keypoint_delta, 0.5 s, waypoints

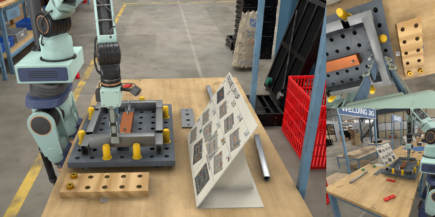R -170 591 1075, 0 100 1, 1 1 -100, 25. Base. Camera 1523, -1 42 91, 100 2 0

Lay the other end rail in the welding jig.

R498512500500500488500500512 B500500500
